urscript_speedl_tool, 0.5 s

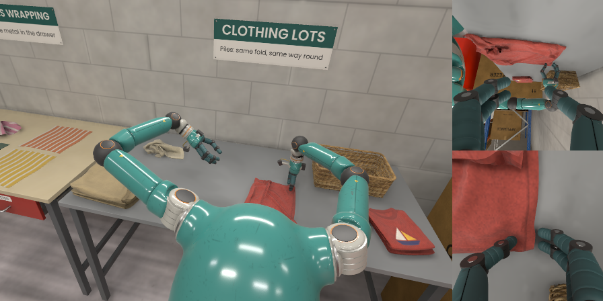R 354 808 1019, 0 100 0, 25 0 97, 32, tips 0 -25 145, 12 24 147, -12 24 146. L -15 609 955, 80 58 -18, 22 0 98, 52, tips 0 35 145, 12 -34 147, -12 -34 147. Base. Camera 828, 2 52 85, 100 -4 0

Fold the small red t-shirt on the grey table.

speedl(in_tool([0.000, -0.001, 0.011, 0.00, 0.00, 0.00]), a=5) # right
rq_move(193) # right
set_thumb([0.000, 0.004, 0.001]) # right
set_index([0.000, -0.004, 0.000]) # right
set_middle([0.000, -0.005, 0.000]) # right
speedl(in_tool([0.000, 0.000, 0.000, 0.00, 0.00, 0.00]), a=5) # left
rq_move(147) # left
set_thumb([0.000, 0.000, 0.000]) # left
set_index([0.000, 0.000, 0.000]) # left
set_middle([0.000, 0.000, 0.000]) # left
set_base([0.000, 0.000, 0.000])
